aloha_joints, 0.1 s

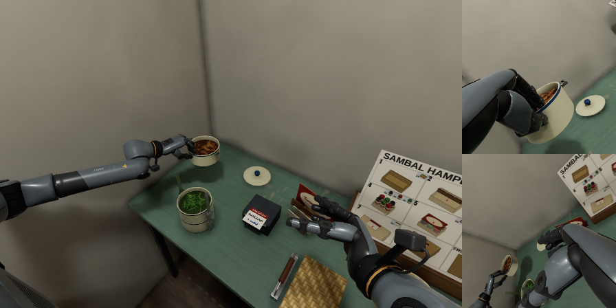R joints -6 35 26 122 -96 71 -114, 473 -219 1248, 19 96 -19, 88 -25 -41, 96, tips 17 -13 122, 29 106 123, 6 107 125, -18 107 121. L joints 23 58 -39 91 34 -8 31, 696 273 1035, 50 -25 -83, -78 30 -56, 0, tips 17 -36 123, 24 -54 125, 6 -52 123, -13 -56 120. Torso joints 794. Base. Camera 173 -228 1627, 65 39 -65, 50 -87 -3
[0.395, 1.014, -0.682, 1.593, 0.589, -0.136, 0.537, 0.00, 0.017, -0.036, 0.123, 0.024, -0.054, 0.125, 0.006, -0.052, 0.123, -0.013, -0.056, 0.120, -0.109, 0.603, 0.448, 2.134, -1.668, 1.242, -1.987, 1.00, 0.017, -0.013, 0.122, 0.029, 0.106, 0.123, 0.006, 0.107, 0.125, -0.018, 0.107, 0.121, 0.794, 0.000, 0.000, 0.000]

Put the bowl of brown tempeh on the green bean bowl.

[0.294, 0.999, -0.547, 1.783, 0.492, -0.280, 0.588, 0.00, 0.021, -0.067, 0.108, 0.022, -0.031, 0.114, 0.006, -0.045, 0.120, -0.013, -0.052, 0.119, -0.112, 0.602, 0.450, 2.137, -1.667, 1.243, -1.987, 1.00, 0.017, -0.013, 0.122, 0.029, 0.106, 0.124, 0.006, 0.107, 0.125, -0.018, 0.107, 0.121, 0.794, 0.000, 0.000, 0.000]
